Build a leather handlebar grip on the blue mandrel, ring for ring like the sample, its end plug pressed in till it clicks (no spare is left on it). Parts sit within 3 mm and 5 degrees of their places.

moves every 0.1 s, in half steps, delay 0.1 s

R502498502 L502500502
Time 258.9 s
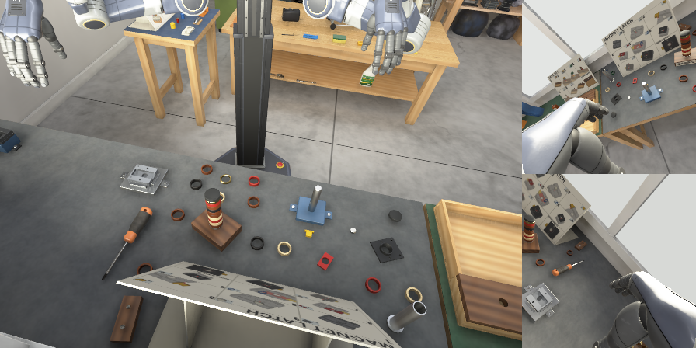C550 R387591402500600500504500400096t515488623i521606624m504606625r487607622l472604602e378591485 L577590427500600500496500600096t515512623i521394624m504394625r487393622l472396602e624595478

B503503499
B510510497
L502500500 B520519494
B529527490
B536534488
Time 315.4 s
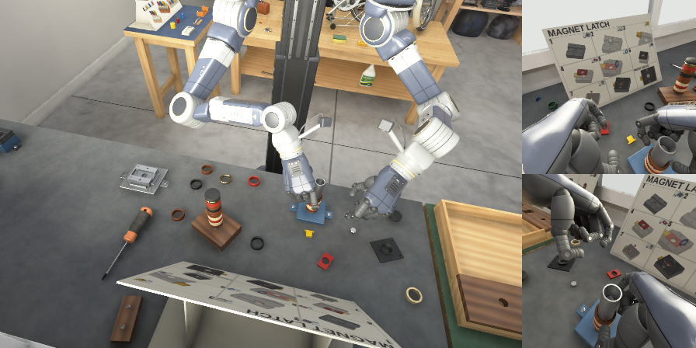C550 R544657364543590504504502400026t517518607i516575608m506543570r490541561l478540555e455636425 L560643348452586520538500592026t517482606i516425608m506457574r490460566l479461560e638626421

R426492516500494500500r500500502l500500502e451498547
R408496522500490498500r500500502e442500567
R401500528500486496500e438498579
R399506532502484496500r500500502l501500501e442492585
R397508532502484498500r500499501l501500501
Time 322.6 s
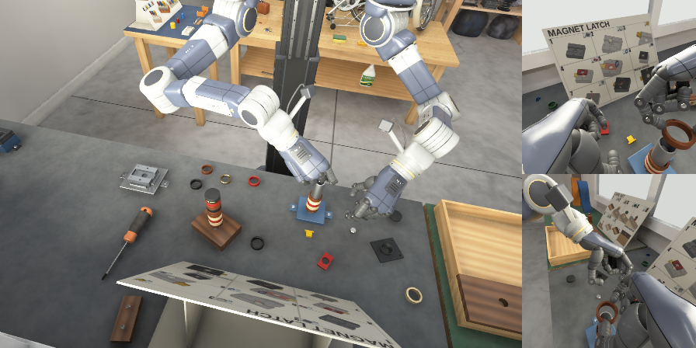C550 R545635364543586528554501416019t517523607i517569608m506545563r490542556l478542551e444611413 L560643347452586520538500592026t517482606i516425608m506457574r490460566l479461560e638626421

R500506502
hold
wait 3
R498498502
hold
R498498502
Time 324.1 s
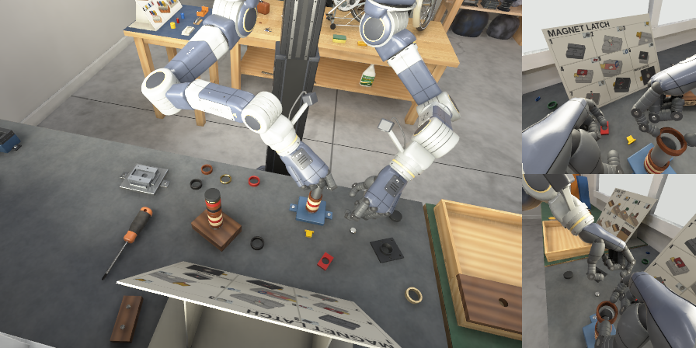C550 R545639364541588526554500416019t517523607i517569608m506545563r490542556l478542551e445612413 L560643348452586520538500592026t517482606i516425608m506457574r490460566l479461560e638626421

R500516502
R498522502
R498530502
R500538502e502514508
R500542502t500503499i501495498r500501500
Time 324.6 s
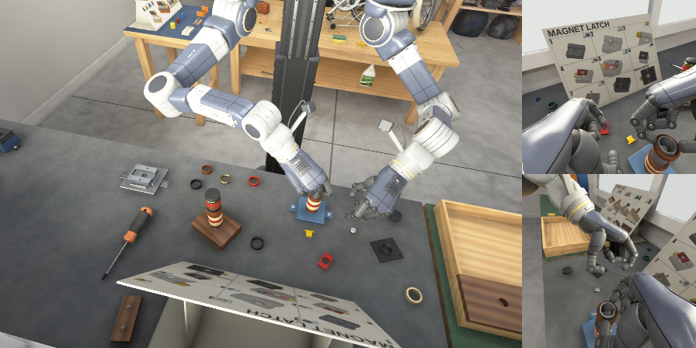C550 R545646364540588526554500416018t517523607i517569608m506545563r490542556l478542551e445616415 L560643348452586520538500592026t517482606i516425608m506457574r490460566l479461560e638626421

R498538502t500501500i500498500
R500530502t500499500i500501500r500499500
R500516502t500498500i500502500r500499500
Rt500496500i500504500
Rt499496500i499506500m500499503r500499502l500499501
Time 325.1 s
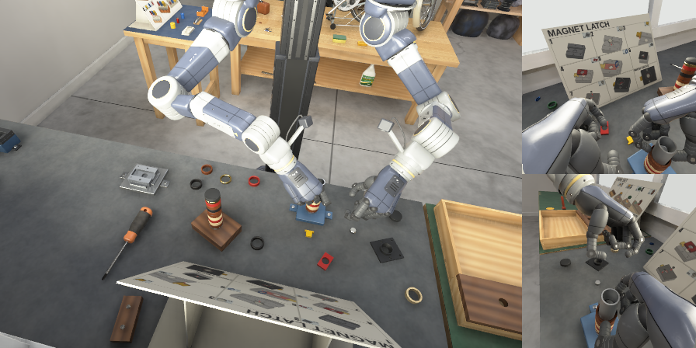C550 R545655364540588526554500416020t517523607i517569608m506545563r490542556l478542551e446620417 L560643348452586520538500592026t517482606i516425608m506457574r490460566l479461560e638626421

Rm500499507r500499506l501498505
R498498502m500498507l500499504
R486490496m500500506l501498504
R468480487m500500505r500500502l500499504
R446464481500506500500r500500502l501499504 L494484504500502500500e504486490
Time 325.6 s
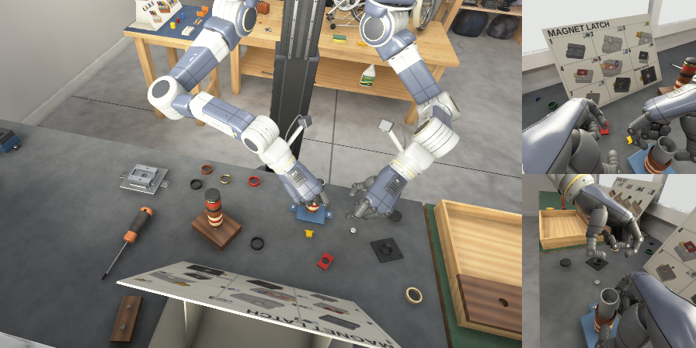C550 R544654363540588526554500416026t516519607i516575608m506543570r490541562l478540555e445619417 L560643348452586520538500592026t517482606i516425608m506457574r490460566l479461560e638626421

R428448482500512500500r500500502 L488464506500506500500
R418436484500516498500r500500502e455472525 L464460517498510500500
R416432486500520498500r500500502e455468527 L435470528498512500500
R416430488502522498500e459470529 L413486534500512500500
R416430492502522498500e463470531 L403500538500514500500
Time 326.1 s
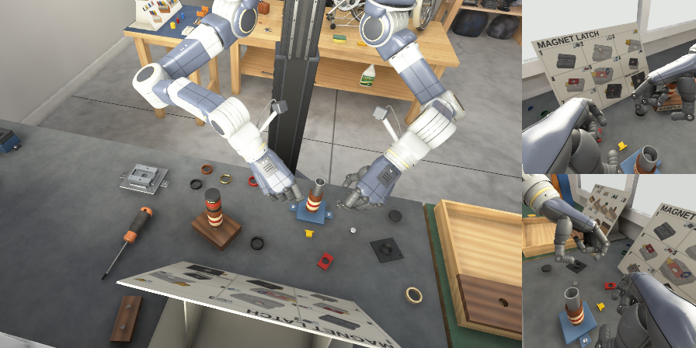C550 R525640358544587520543499410026t516519607i516575608m506543574r490541565l479539559e435613424 L552636351454586523545500590026t517482606i516425608m506457574r490460566l479461560e637622416

R416430492500520498500e465470531 L399508540500516500500
R418430490500520498500e469468527 L399512540500516500500
R418430490502522498500 L399516540500514500500
R418430492502522498500 L399516540500514500500
R426436494500520500500 L401514540500514502500e439494469
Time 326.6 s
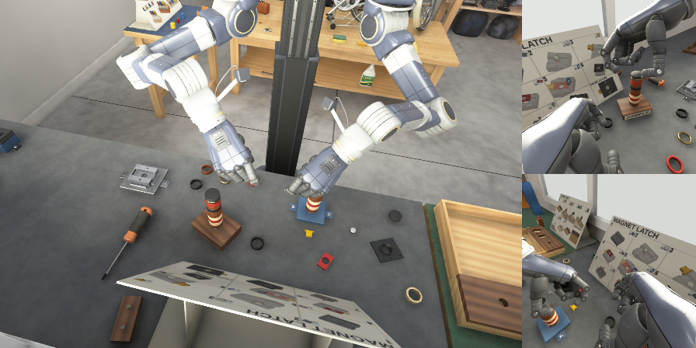C550 R502620354549586511523499403026t516519607i516575608m506543574r490541566l479539559e425605432 L524639361458586530557499582026t517482606i516425608m506457574r490460566l479461560e624622406

R434442494500518500500 L401514540498514502500e437490469
R450454495502512500500 L401514540498516500500
R466468497500506500500 L401514540500516500500
R482482498 L401514540500514502500
R496494500500502500500 L401514540500514502500e420488484
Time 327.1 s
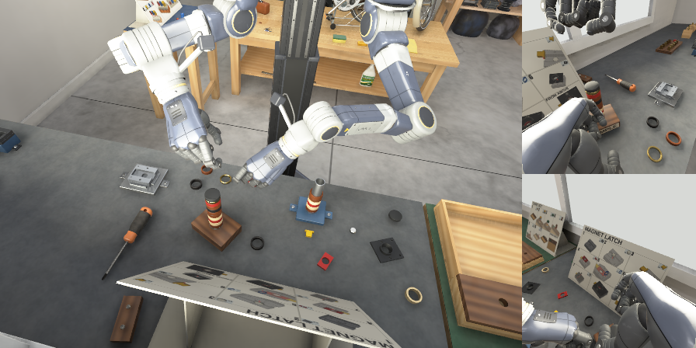C550 R485606352551586505509500400026t516519607i516575608m506543574r490541566l479539559e421598437 L496643372463586536569499573026t517482606i516425608m506457574r490460566l479461560e605620398

R502498502 L403518540498514500500e418484488
L405522540498514500500e414490498
L411538536500514502500e416498508
L421554532500514502500
L445566523498514502500
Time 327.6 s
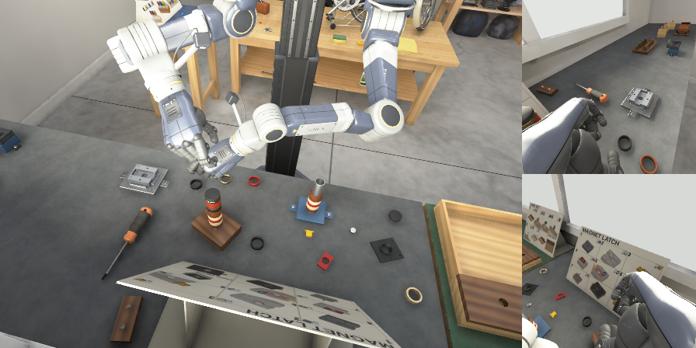C550 R484606352551586504508500400026t516519607i516575608m506543574r490541566l479539559e421597437 L468650383469586541579499562026t517482606i516425608m506457574r490460566l479461560e582617396

L468574513498512502500
L488566506500508502500
L500548502
L504526500498500500500
hold
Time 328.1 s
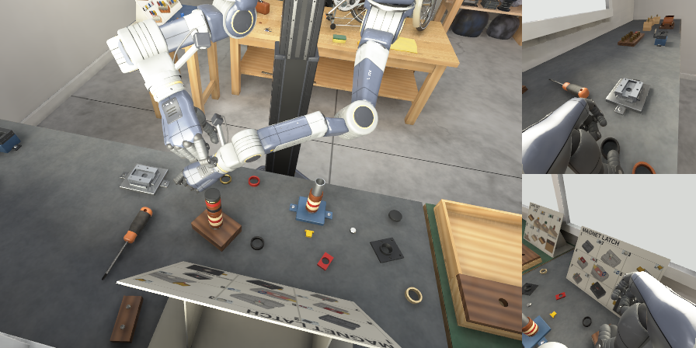C550 R484606351551586504508500400026t516519607i516575608m506543574r490541566l479539559e421597437 L459668386472585544584500554026t517482606i516425608m506457574r490460566l479461560e571622402

hold
L502498502
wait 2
R504498502
R506498502 L502496502
hold
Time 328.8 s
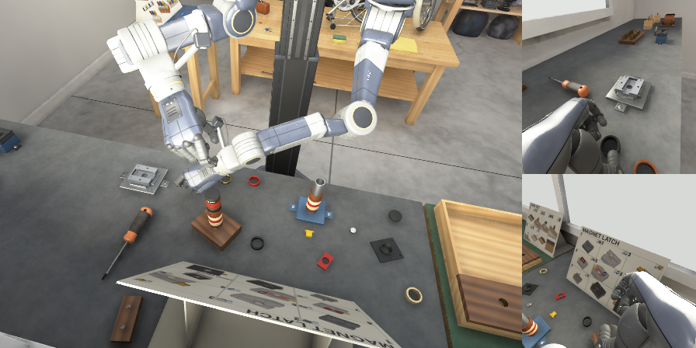C550 R484606351551586504508500400026t516519607i516575608m506543574r490541566l479539559e421597437 L459669386472586543584500554026t517482606i516425608m506457574r490460566l479461560e571623402

hold
hold
L504510504
L504522504
L502528502
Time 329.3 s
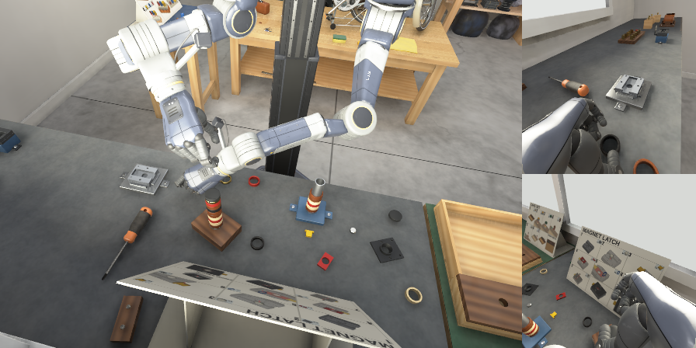C550 R484606351551586504508500400026t516519607i516575608m506543574r490541566l479539559e421597437 L460671386473586543584500554026t517482606i516425608m506457574r490460566l479461560e571623403

L502524500t500496500i501505500
L502516502t500495500
L502508504i501505500
Li500505500
L502500502t500502500i500501499
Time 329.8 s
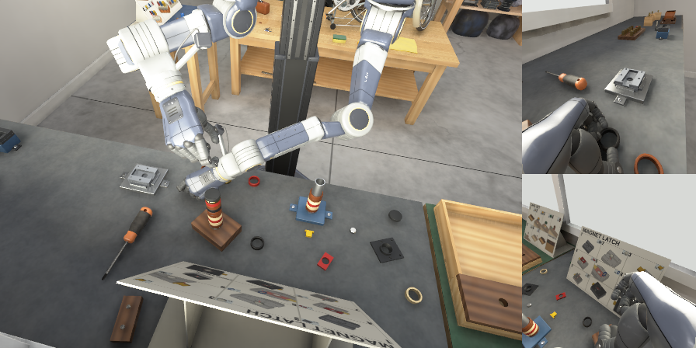C550 R484606351551586504508500400026t516519607i516575608m506543574r490541566l479539559e421597437 L460675386472586543584500554019t517477606i517430608m506457574r490460566l479461560e570625405

Lt499501500i500502499r500500499l500500499
Lt500499499i501503498m500500497r500500497l501500497
Lt500498499
Lt500496499i500504499m500500497r500500497l501500497
Lm500500497r500500497l500500497
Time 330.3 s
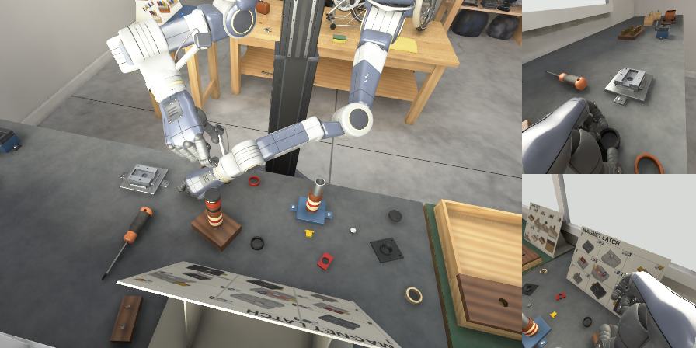C550 R484606351551586504508500400026t516519607i516575608m506543574r490541566l479539559e421597437 L459676386472586543584500554019t517478606i517432607m506457571r491460563l479461557e569625405

Lt500496499i501505499m500500497
L502498502m500500497r499500497l500499498
L502494502m500500497r499500497l501499498
L504486502e502490492
L508470500m500500497r500499498l500499498e510486486
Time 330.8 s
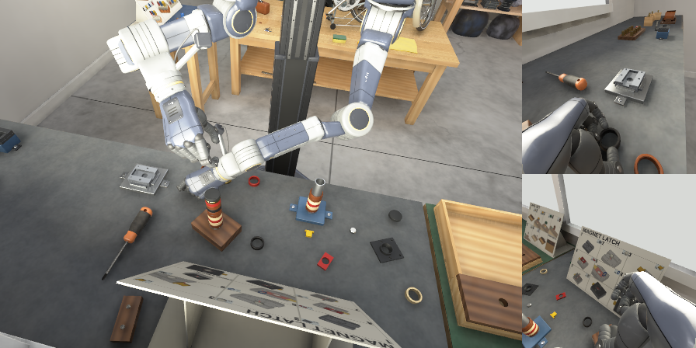C550 R484606351551586504508500400026t516519607i516575608m506543574r490541566l479539559e421597437 L460675386472586543584500554018t517477607i518431608m506457567r490460559l479460553e570625405

L518454498e520488484
L544442491m500499498e544492481
L570438484502502500500t499499499i500504499r500498499l500499500e564494481
L588444480m500499501r500499500l500500501e576498484
L596450478i500505499e582500490
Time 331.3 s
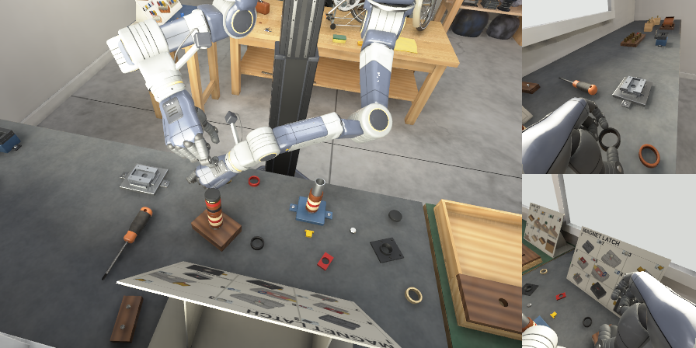C550 R484606351551586504508500400026t516519607i516575608m506543574r490541566l479539559e421597437 L471661383472586543584500554019t517477607i517431608m506456564r490458557l478459552e580622400

L600456478t500498498i501505498e580502498
L600458478t500497499e578502504
L599458476i501506498m500500499r500499499l500499499e574500506
L601456476m500500498e570496508
L601456476t500497498e568492510
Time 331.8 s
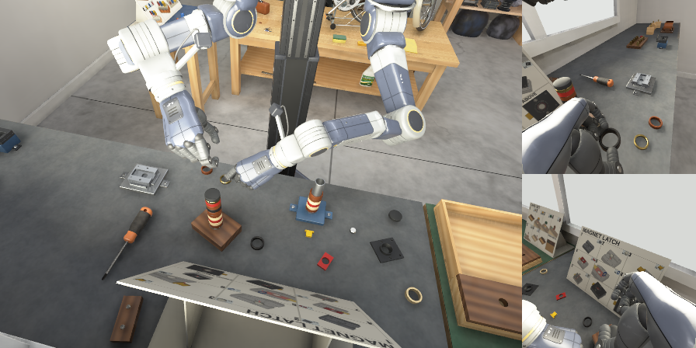C550 R484606351551586504508500400026t516519607i516575608m506543574r490541566l479539559e421598437 L498650376472586543584500554019t517477607i517431608m506455565r490457557l478459552e602623399

L601458476e562492513
L601458476e558492515
L601456476e554488515
L599460476e552486515
L597464476e546488515
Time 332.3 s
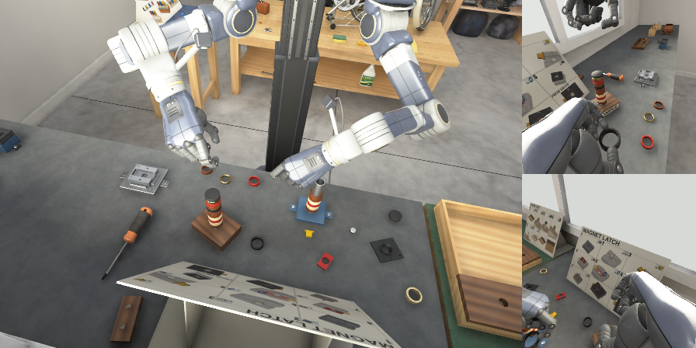C550 R485606351551586504508500400026t516519607i516575608m506543574r490541566l479539559e421597437 L525638369472586543584500554018t517477607i517431609m506455563r490457557l478458552e620621403

L588476480e538492517
L574490482e528496515
L548508489e518502514
L524520495t499499499i501504498
L508518500500500500500t499500499m500500502r500501501l501501501
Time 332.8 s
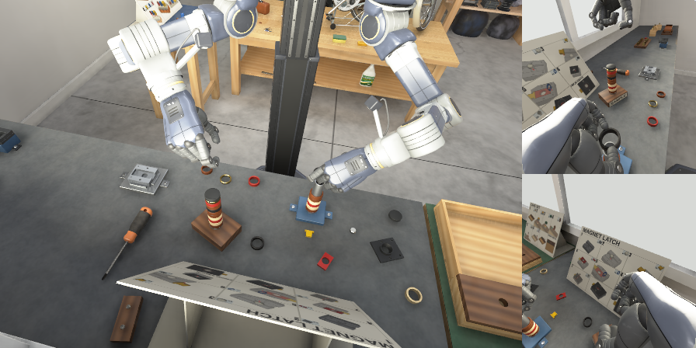C550 R485606351551586504508500400026t516519607i516575608m506543574r490541566l479539559e421597437 L544636364472586544584500554018t517477607i517431609m506455563r490457557l478458552e630620408

Lm500501503r500501502l501501502
Li500503499m500501503
L502498502m500500503r500501502l500500502
hold
L502504502
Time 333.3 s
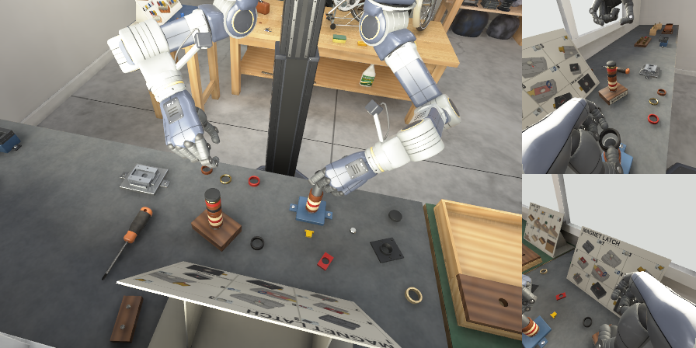C550 R485606351551586504508500400026t516519607i516575608m506543574r490541566l479539559e421597437 L545637364472586544584500554019t517478606i517432608m506456567r490459559l478459554e630621409

L502510502
L502514502
L502514502
L502514502
L500516502
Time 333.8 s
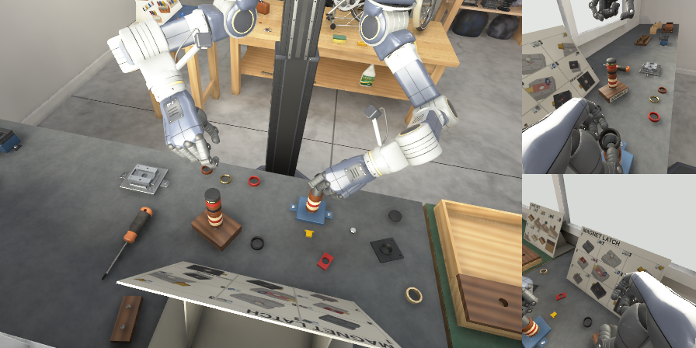C550 R485606351551586504508500400026t516519607i516575608m506543574r490541566l479539559e421597437 L545641364472586544584500554019t517478606i517432608m506456568r490459560l478459554e630622410

L500520502
L500524502
L502528502
L502532502
L502528502i500501500
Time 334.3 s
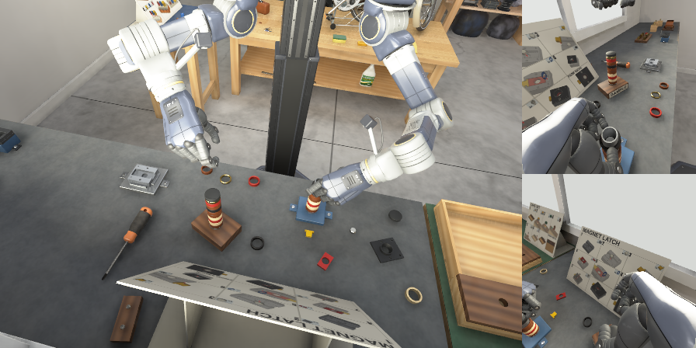C550 R485606351551586504508500400026t516519607i516575608m506543574r490541566l479539559e421597437 L545648364472586544584500554019t517478606i517432608m506456568r490459560l478459554e629625412

L500520502t500501500i500499500
L500510502t500503500i500497500e502498500
Lt500504500i500496500
Li499494499m500500502r500500502l500500502
Lm500501504r500501503
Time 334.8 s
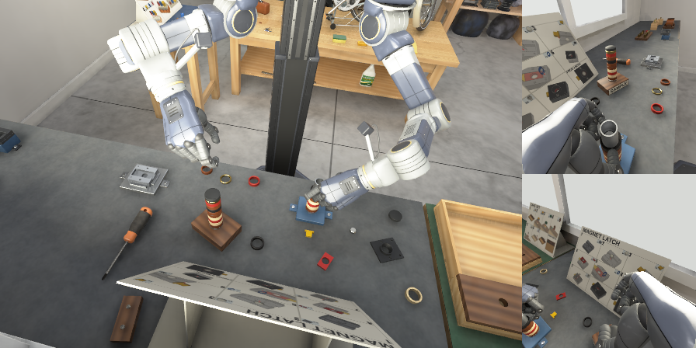C550 R485606351551586504508500400026t516519607i516575608m506543574r490541566l479539559e421597437 L545652364472586544584500554024t517481606i517429608m506456568r490459560l478459554e629627413

L502496502m500501505r500502503
L504480496r500501503l500500502
L506462492m500500502
L502446490m500500501r500499503l501502503
L494440492500502500500m500500501
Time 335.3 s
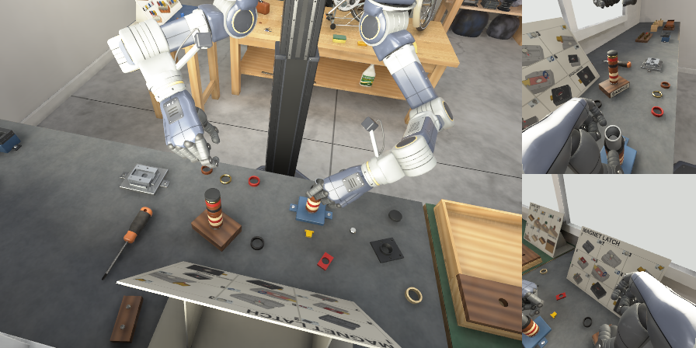C550 R485606351551586504508500400026t516519607i516575608m506543574r490541566l479539559e421597437 L546646362472586544584500554026t517482606i516425607m506457573r490460564l478459558e629625412

L476452503500504500500
L456470515e483482476
L437492529500504500500e478494483
L423512540500504502500e468506487
L417524546500504502500
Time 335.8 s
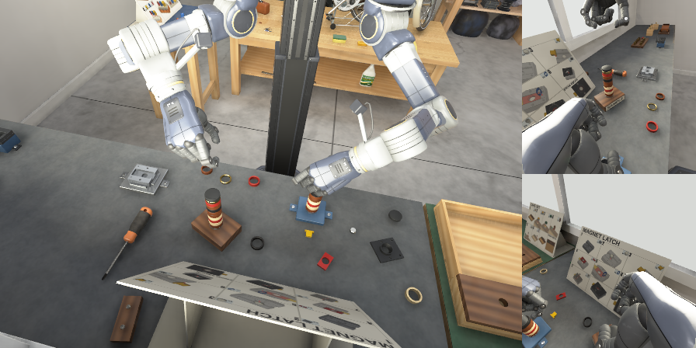C550 R485606351551586504508500400026t516519607i516575608m506543574r490541566l479539559e421598437 L534638366474586545586500551026t517482606i516425607m506457574r490460566l479461560e625620405

L417530546500506500500
L417532548500506500500
L417532546498504500500
L417532546498504500500e454508489
L417532548500504502500e450506489
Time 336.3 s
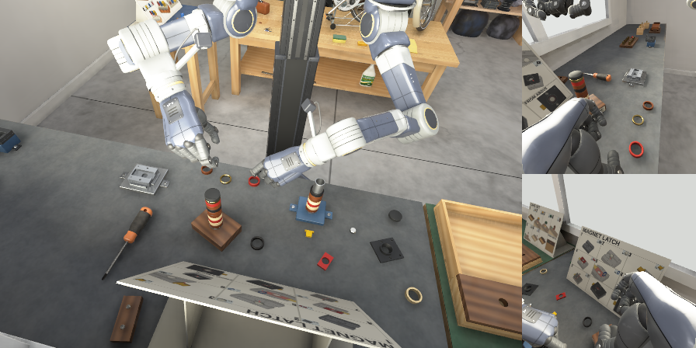C550 R485606351551586504508500400026t516519607i516575608m506543574r490541566l479539559e421597437 L510647378477586546589500546026t517482606i516425607m506457574r490460566l479461560e613624403

L419530546500504502500e446506491
L419530546498504500500e442506493
L417532546498504500500e438504495
L417532548500504502500e434502498
L419532546500504502500
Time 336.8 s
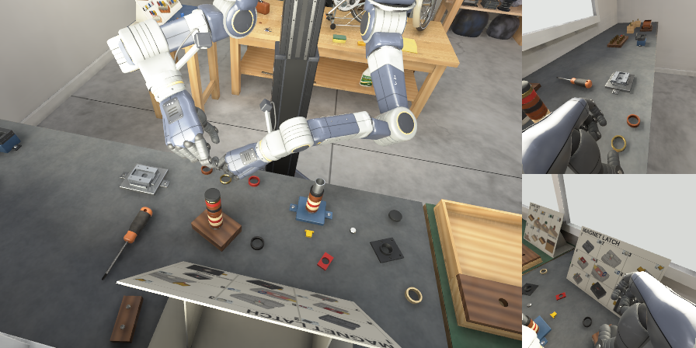C550 R484606351551586504508500400026t516519607i516575608m506543574r490541566l479539559e421597437 L487656391479586547591500542026t517482606i516425607m506457574r490460566l479461560e597625400

L423534544498504500500
L433534540498504500500
L445534531
L464532521500502502500
L482526512
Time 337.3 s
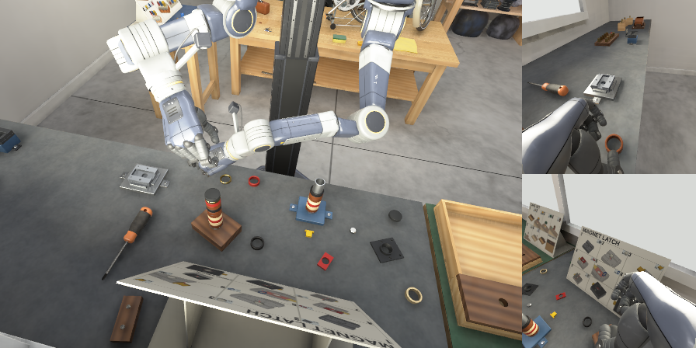C550 R484606351551586504508500400026t516519607i516575608m506543574r490541566l479539559e421597437 L467666401481586548592499538026t517482606i516425607m506457574r490460566l479461560e579625402

L496514504
L502504502
hold
hold
L502510502
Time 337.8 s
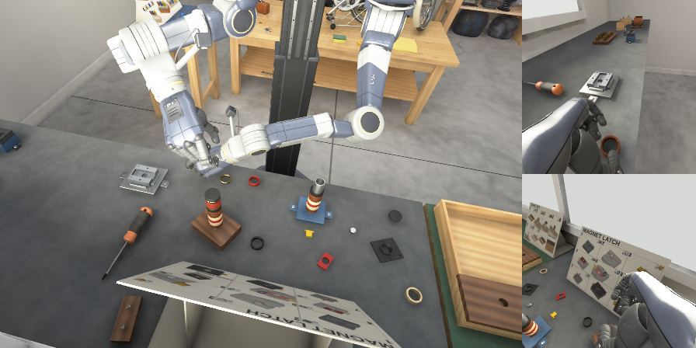C550 R485606351551586504508500400026t516519607i516575608m506543574r490541566l479539559e421597437 L466669402480586548593500538026t517482606i516425607m506457574r490460566l479461560e577627403

L502522502
L502526502498500500500e498504502
L502524502t500496500i501504500
L502516500i501505500
L502510502t500496500
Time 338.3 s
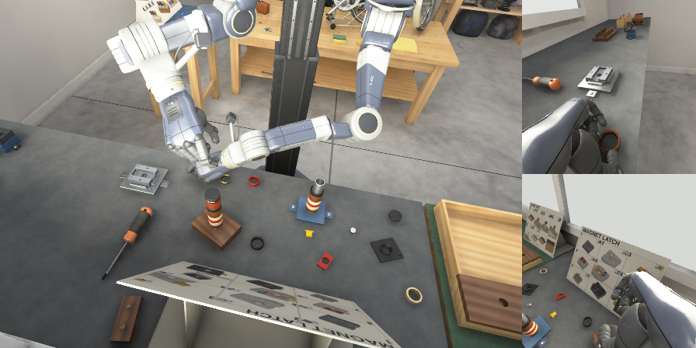C550 R484606351551586504508500400026t516519607i516575608m506543574r490541566l479539559e421598437 L466675401480586547592500538023t517480606i517427607m506457574r490460566l479461560e577628404

Li500505500
Li500505500
Lt500503500i499500500
Lt500500499i500501499m500500499r500500499l500500499
Lt500498499i500502499m500500497r500500497l500500497
Lt500495499i501505498
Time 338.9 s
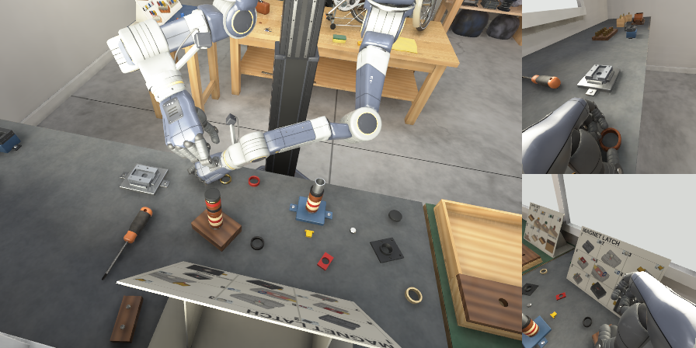C550 R484606351551586504508500400026t516519607i516575608m506543574r490541566l479539559e421597437 L466676401480586547592500538020t517479606i517431607m506457574r490460566l479461560e576628405

Lm500500497r500500497l501500497
Li501505499m500500497r500500497l501499497
Lm500500497
L502494502m500500497r500500497l500500498
L502486502i501506498m500500497r499500497l500500498
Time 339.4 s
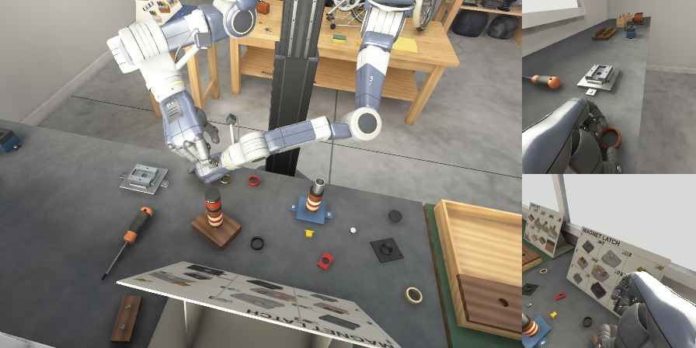C550 R484606351551586504508500400026t516519607i516575608m506543574r490541566l479539559e421597437 L466676401480586547592500538018t517477607i517431608m506457569r491460561l479460555e577628405

L508470500
L518456496500498500500m500500497r500499498l500499498
L540444483500496500500
L563438473500496500500e558488483
L581442466502494500500m500499498r499499498l500499499e572490486
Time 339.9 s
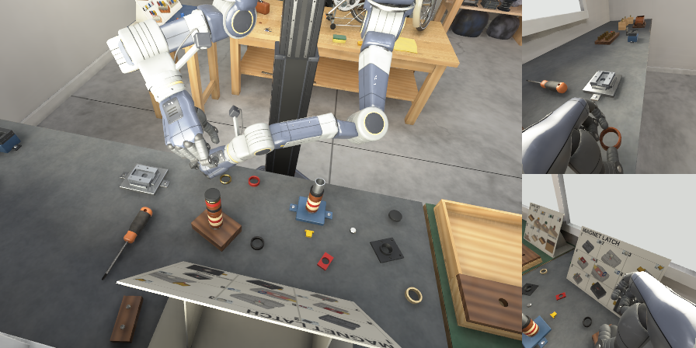C550 R484606351551586504508500400026t516519607i516575608m506543574r490541566l479539559e421597437 L470666399480586547592500540018t517477607i517431608m506457565r490459558l479460552e581627402

L589450462502494500500e574496494
L593456460500496500500e572498498
L593458460500496500500m500499500r500498499e570496502
L593456458502496500500e566492506
R502498502 L595456458502496500500e562490509
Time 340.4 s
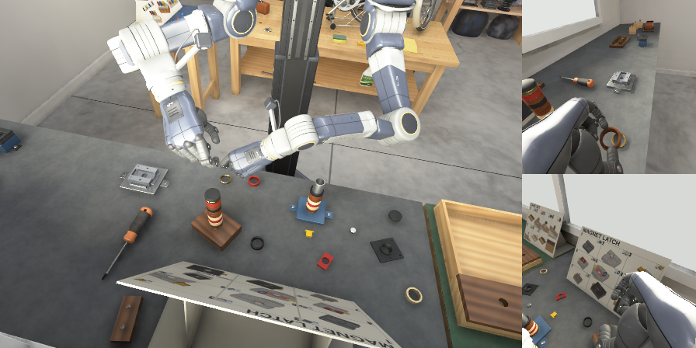C550 R485606351551586504508500400026t516519607i516575608m506543574r490541566l479539559e421598437 L494653388477586545589501545018t517477607i517431608m506455563r490458556l478459551e602625401

L595458458500496500500e560490509
L593458458500496500500e556488509
L593456458500494500500
L593458458
L593460460502496498500
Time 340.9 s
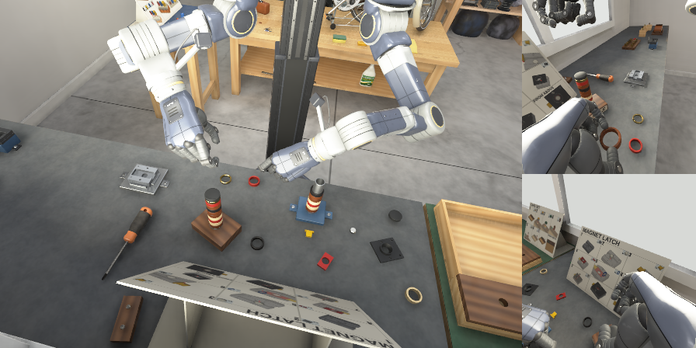C550 R485606351551586504508500400026t516519607i516575608m506543574r490541566l479539559e421598437 L519641376474586544587501550019t517477607i517431608m506455563r490457556l478459551e619623404

L591464460502494498500e542480511
L581476464500496500500e536482511
L567492470500498500500
L544510483500498500500
L522522491
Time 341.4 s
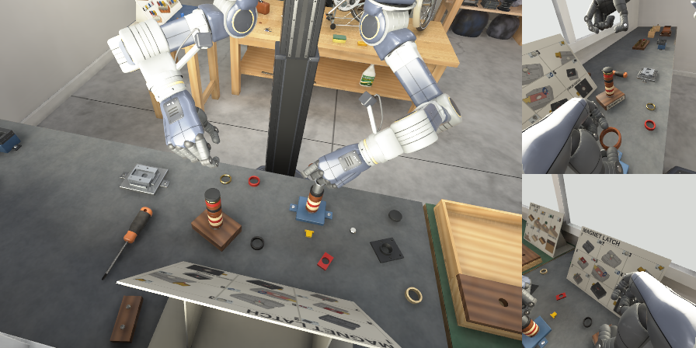C550 R485606351551586504508500400026t516519607i516575608m506543574r490541566l479539559e421597437 L542634366472586544585500553019t517477607i517431608m506455563r490457556l478459551e629619408

L508516498
hold
L500500502
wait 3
L500500502
hold
hold
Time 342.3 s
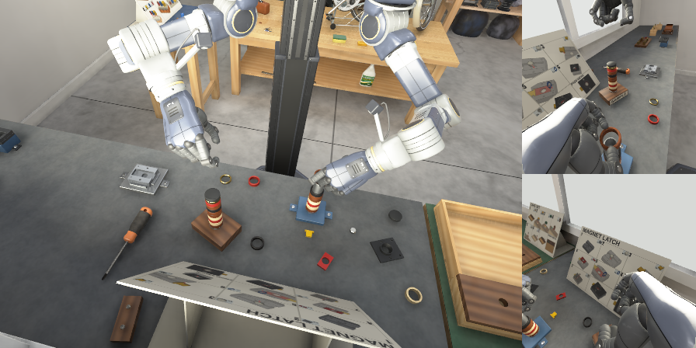C550 R485606351551586504508500400026t516519607i516575608m506543574r490541566l479539559e421597437 L545637364472586543584500554019t517477607i517431608m506455563r490457556l478459551e630621409

hold
L502502502494500496500
L504504502490500492500
L504508504492500494500
L502512504
L500510502
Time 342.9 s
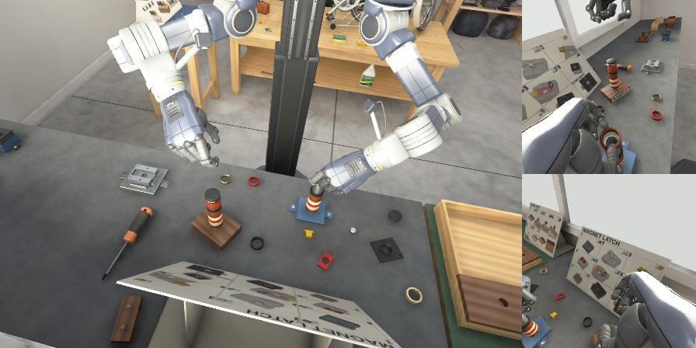C550 R485606351551586504508500400026t516519607i516575608m506543574r490541566l479539559e421597437 L545639364475589539584500554019t517477607i517431608m506455563r490457556l478459551e631621410

L502508500
L502512502
L502516502
L500522502
L500526502i501504499
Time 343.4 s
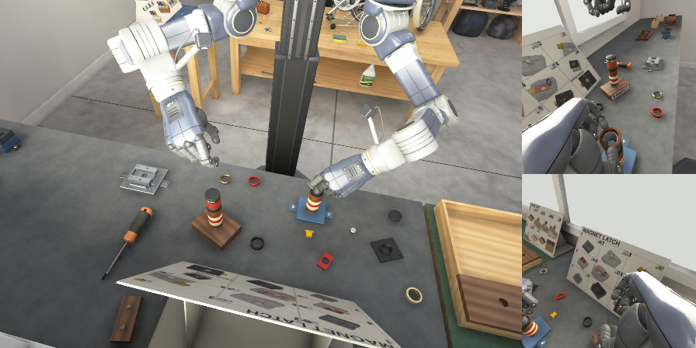C550 R485606351551586504508500400026t516519607i516575608m506543574r490541566l479539559e421597437 L545642364475589539584500554019t517477607i517431608m506455563r490457556l478459551e630623411

L500526504t500499500i500501500
L502524504t500501500i500499500e502504504
L502514502t500503500i500498500e502498500
Lt500504501i500496500e498498496
Lt499505500i499495500m500500501r500501501l500500501
